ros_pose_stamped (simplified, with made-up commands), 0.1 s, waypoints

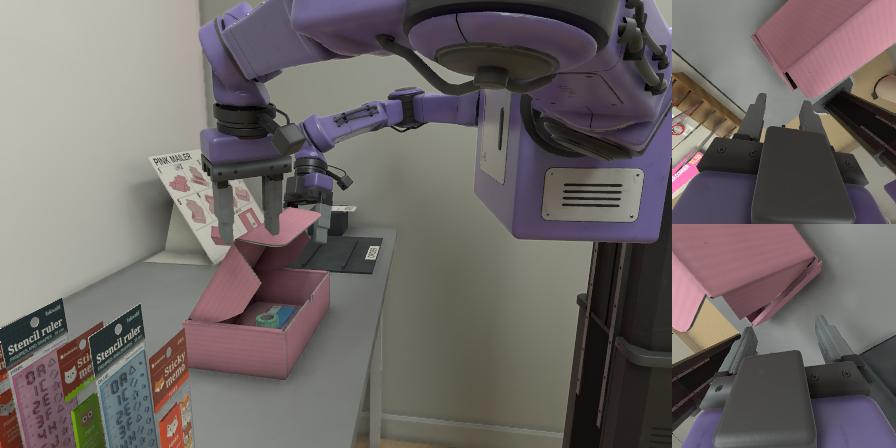R 454 -118 124, 4 39 -92, 79 -57 -21, 84. L 455 197 222, 8 -19 -98, -79 -61 5, 49. Base. Camera 267 735 358, 14 -96 -23, -99 -14 -1
right_pose: {position: {x: 0.4538, y: -0.1179, z: 0.1240}, orientation: {x: -0.880, y: -0.430, z: -0.105, w: 0.172}}
right_gripper: {position: 0.0840}
left_pose: {position: {x: 0.4546, y: 0.1974, z: 0.2224}, orientation: {x: 0.892, y: -0.439, z: 0.079, w: 0.069}}
left_gripper: {position: 0.0491}
base: {forward: 0.0000, left: 0.0000, turn_left: 0.000}

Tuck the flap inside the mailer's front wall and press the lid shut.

right_pose: {position: {x: 0.4515, y: -0.0895, z: 0.0946}, orientation: {x: -0.720, y: -0.659, z: -0.161, w: 0.150}}
right_gripper: {position: 0.0837}
left_pose: {position: {x: 0.4397, y: 0.1557, z: 0.2345}, orientation: {x: 0.763, y: -0.641, z: 0.088, w: 0.003}}
